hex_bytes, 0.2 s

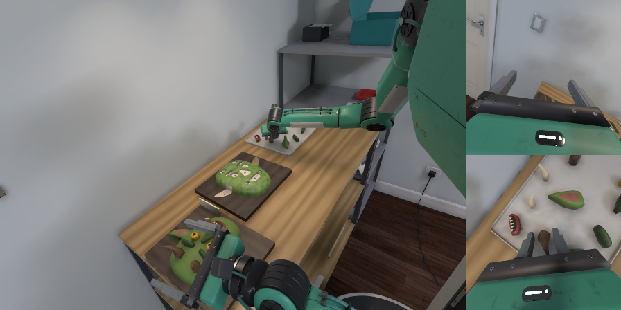R 113 651 1063, -5 80 60, 100 0 8, 39. L -160 403 275, -89 7 44, 42 -23 88, 110. Base. Camera 688, -7 57 82, 99 13 0

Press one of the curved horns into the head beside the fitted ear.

7FA802800800800800FFF800800800800800800000800800800
